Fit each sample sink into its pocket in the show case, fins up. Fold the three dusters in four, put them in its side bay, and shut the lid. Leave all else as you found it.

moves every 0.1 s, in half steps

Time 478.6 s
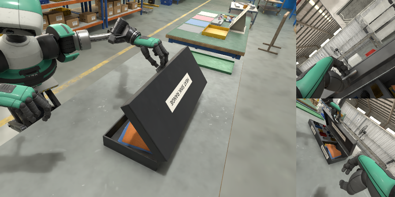C537 R427600353525597504596474513022t515528624i524566626m506566625r490540566l478539559e311581343 L518585422550583475426556538009t516461623i523439625m506436624r490459561l479460555e467592523

Lt499508501
Lt499511501i501497500m500499501r500500502l500501503
L500498500499502499500t500514500i500492500m500492500r500500501
L501496499t500519499i500487500m500487500
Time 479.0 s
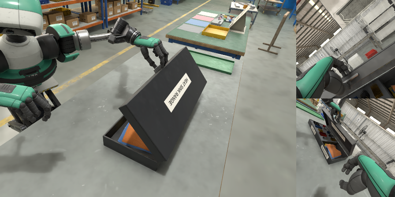C537 R427600353525597504596474513022t515528624i524566626m506566625r490540566l478539559e311581343 L518585422550583474427556538024t515474625i524436625m506435625r491460565l479461559e467592523

L500498500499500499500t501522498i500484500m500484500
L499500501497500497500t501524497i500483500m500483500
L497504503496500496500t501521497i500485500m500485500
L494506503497500494500t502514498m500491500
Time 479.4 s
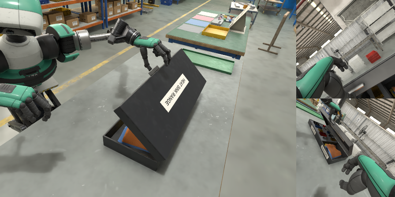C537 R427600353525597504596474513022t515528624i524566626m506566625r490540566l478539559e311581343 L518585422552581473428558537075t516504622i524415626m506414625r491460566l479461559e467592524

L491510505497500494500t501504500
L490514507497500494500t500498501
L487516507496500493500t498491502
L487518507496500493500t499488503
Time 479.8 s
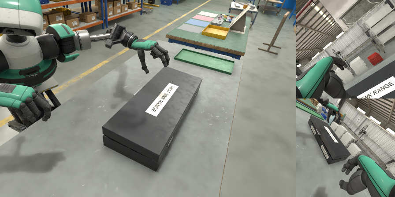C537 R427600353525597504596474513022t515528624i524566626m506566625r490540566l478539559e311581343 L516588423556578471431563536081t516506622i524411626m506411625r491460566l479461559e465594527

L487518507496500493500t499490502
L486520508496500493500
L484522507
L487524507t500499500
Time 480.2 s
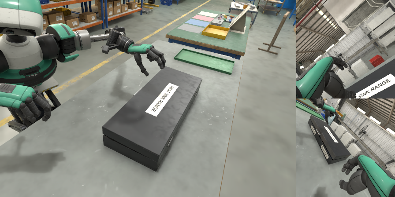C537 R427600353525597504596474513022t515528624i524566626m506566625r490540566l478539559e311581343 L513592425559574469434567534071t515496624i524411626m506411625r491460566l479461559e464596531

L488524505
L488522505
L490524507
L488524505
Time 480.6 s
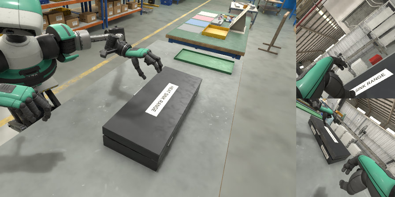C537 R427600353525597504596474513022t515528624i524566626m506566625r490540566l478539559e311581343 L511598426559574469434567534070t515496624i524411626m506411625r491460566l479461559e462597533

L490524504
L491526505
L491528505
L490530504
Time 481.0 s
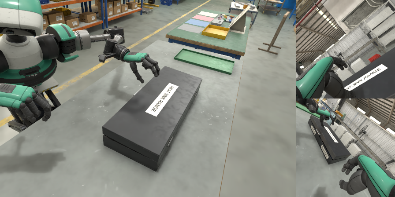C537 R427600353525597504596474513022t515528624i524566626m506566625r490540566l478539559e311581343 L509603427559574469434567534070t515496624i524411626m506411625r491460566l479461559e461598535

L490530504
L491528505
L493528504
L493526504
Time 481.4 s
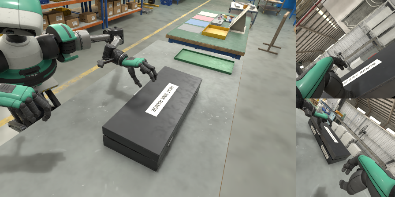C537 R427600353525597504596474513022t515528624i524566626m506566625r490540566l478539559e311581343 L507609428559574469434567534070t515496624i524411626m506411625r491460566l479461559e460599537

L494526503
L494524503
L497522503
L497520503
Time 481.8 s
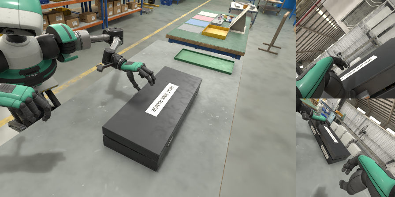C537 R427600353525597504596474513022t515528624i524566626m506566625r490540566l478539559e311581343 L506615428559575469434567534070t515496624i524411626m506411625r491460566l479461559e460600538

L499516501
L499516501
L500516500
L503516500t500504500
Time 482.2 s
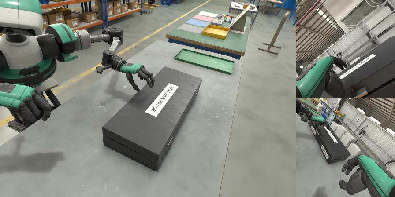C537 R427600353525597503596474513022t515528624i524566626m506566625r490540566l478539559e311581343 L505617429559574469434567534066t515491624i524411626m506411625r491460566l479461559e459600538

L503514500t500506500
Lt500508500
Lt500510500
L504510499t500512500
L504512499t500513500
L504516499t500514499
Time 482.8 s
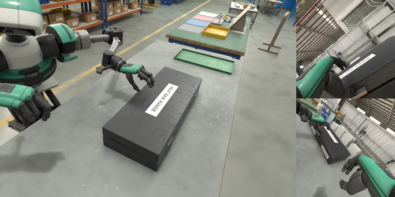C537 R427600353525597503596474513022t515528624i524566626m506566625r490540566l478539559e311581343 L505618429559574469434567534064t515490625i524411626m506411625r491460566l479461559e459601538

L503520500t500515499
L503516500t500508499
L503520500t500509499
L504522499t500510499
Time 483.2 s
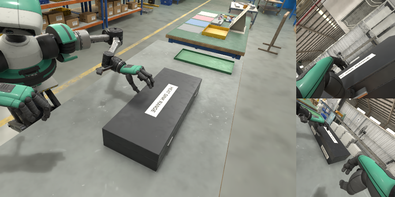C537 R427600353526597503596474513022t515528624i524566626m506566625r490540566l478539559e311581343 L504619429559574469434567534066t515492625i524411626m506411625r491460566l479461559e459601538

L507522499t500512499
R504502499500500500500 L507524499501500499500t500513499
L507524499t501514499
L509526497t501516499
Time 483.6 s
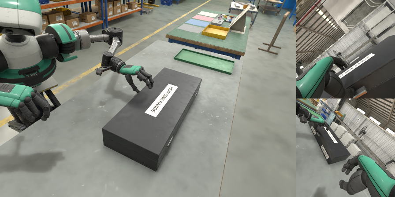C537 R427600353526597503596474513022t515528624i524566626m506566625r490540566l478539559e311581343 L504619429559574469434567534064t515490624i524411626m506411625r491460566l479461559e459601538

Lt501517499
L509526497t501518499
Lt501520498
Lt501521498
Lt501522498
L510528499t501522497
Lt502523497
L509528497
Lt501523497
hold
Lt502523496
Rt500497501i500503500m500503500 L509526497t502525496i500496500m500496500
